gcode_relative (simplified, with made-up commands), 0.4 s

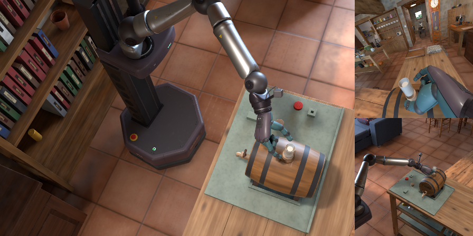R 799 -145 292, 79 -2 -61, -2 -100 0, 38, tips 16 11 124, 14 84 125, 6 44 67, -10 41 59, -22 40 54. Base. Camera 892 -639 1547, -34 29 -90, 84 53 -14

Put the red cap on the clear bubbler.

G91 G1 X-33.8 Y67.2 Z-18.9 A-0.2 B1.3 C4.2 S39.2
M100 (thumb) -0.4 3.3 0.0
M100 (index) -0.1 -1.7 -0.2
M100 (middle) 0.0 -0.6 5.3
M100 (ring) 0.1 0.1 2.9
M100 (little) 0.7 -1.3 3.6
